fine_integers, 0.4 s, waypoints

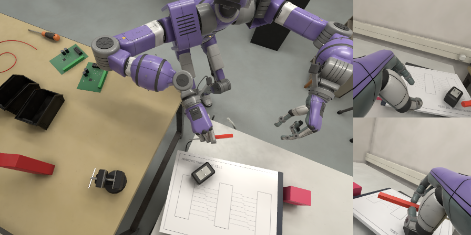R 579 -246 154, 56 25 -79, 82 -24 52, 2, tips 17 34 106, 19 56 108, 6 45 63, -10 43 56. L 642 -45 215, -6 -71 -70, -97 20 -12, 18, tips 15 -24 124, 15 -70 126, 6 -44 74, -10 -40 66. Camera 726 -427 824, -37 13 -92, 35 94 -1
57927,-24569,15406,21447,18100,9276,157,1734,3395,10634,1861,5647,10788,644,4458,6306,-983,4303,5589,64181,-4458,21471,15328,-19741,7669,1762,1505,-2415,12442,1530,-7000,12567,627,-4353,7422,-1029,-4037,6630

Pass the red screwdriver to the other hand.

61778,-17097,16130,20268,18324,9823,0,1733,3494,10535,1953,5346,10680,643,4458,6399,-984,4254,5682,64367,-6232,20388,15255,-19887,7910,1769,1499,-2387,12455,1519,-7009,12568,611,-4383,7380,-1030,-4031,6632
